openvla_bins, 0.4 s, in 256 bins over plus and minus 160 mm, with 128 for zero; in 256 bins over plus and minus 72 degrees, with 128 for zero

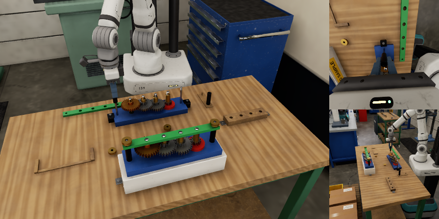R -194 -65 1015, 1 78 63, -28 -60 75, 18. Base. Camera 724, -1 -78 -63

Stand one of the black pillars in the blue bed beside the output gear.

128 155 150 128 128 128 0 128 128 128
